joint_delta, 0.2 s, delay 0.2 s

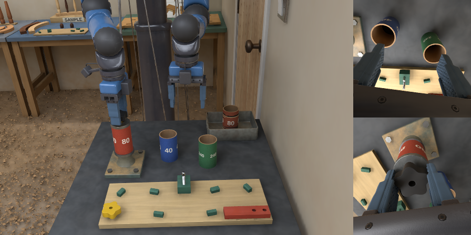R joints -19 37 55 0 -92 -61, 614 -31 179, 0 0 -100, -99 17 0, 44. L joints -5 22 83 0 -105 0, 565 169 196, 0 0 -100, 10 100 0, 80. Torso joints 832. Base. Camera 1460 193 640, -87 -6 -48, -4 100 -4

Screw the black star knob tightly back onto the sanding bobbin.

R500500499500501996488 L500500499500500500500 B500500500
